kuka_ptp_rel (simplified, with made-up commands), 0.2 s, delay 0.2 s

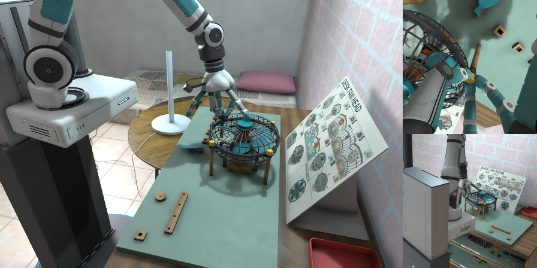R joints -39 17 122 -18 34 -30, 455 268 144, 22 -4 -97, 12 99 -2, 8, tips 0 -10 144, 111 -36 130, 7 10 145, -7 11 145, -109 -35 133. Torso joints 674. Base. Camera 731 -505 567, -35 78 -52, 91 41 0

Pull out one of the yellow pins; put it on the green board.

PTP_REL {A1 -0.70, A2 0.67, A3 -1.05, A4 -1.17, A5 2.14, A6 8.42}
GRIP(23.6)
